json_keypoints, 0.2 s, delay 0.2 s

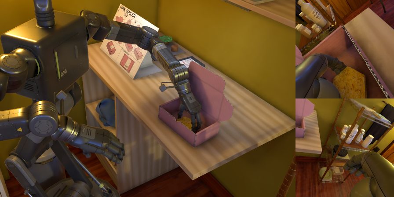R 374 -280 1130, 8 24 -97, 91 38 17, 80, tips 15 -1 124, 21 94 126, 4 95 126, -13 95 122, -28 96 107. L 504 208 921, 0 0 -100, -87 49 0, 83, tips 16 3 125, 23 -95 127, 6 -94 125, -10 -43 56, -22 -42 51. Base. Camera 725 -837 1797, -30 76 -58, 92 39 4
{"right": {"points": [363.8, -309.4, 1245.5, 328.3, -299.0, 1120.9, 419.2, -261.2, 1138.2], "thumb": [15.2, -0.7, 124.3], "index": [20.9, 93.9, 125.8], "middle": [3.6, 94.9, 125.7], "ring": [-12.9, 94.9, 121.9], "little": [-28.1, 95.8, 106.7]}, "left": {"points": [504.6, 208.4, 1041.0, 459.3, 232.9, 921.1, 548.9, 183.0, 921.0], "thumb": [15.7, 3.1, 125.2], "index": [23.3, -95.3, 126.9], "middle": [5.9, -93.6, 125.4], "ring": [-9.9, -43.1, 56.1], "little": [-21.7, -41.6, 50.6]}, "base": [0.0, 0.0, 0.000]}

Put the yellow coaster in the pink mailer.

{"right": {"points": [363.8, -309.2, 1245.5, 328.5, -298.9, 1120.8, 419.3, -261.1, 1138.2], "thumb": [15.0, -0.2, 124.3], "middle": [3.6, 94.7, 125.7], "ring": [-12.9, 95.6, 121.9], "little": [-28.0, 96.4, 106.3]}, "left": {"points": [503.3, 211.3, 1041.3, 464.4, 232.1, 921.3, 541.2, 189.4, 921.2], "thumb": [15.5, -11.0, 127.0], "index": [23.2, -93.3, 127.3], "middle": [6.0, -80.8, 124.5], "ring": [-10.0, -43.3, 56.0], "little": [-21.3, -41.6, 50.6]}}
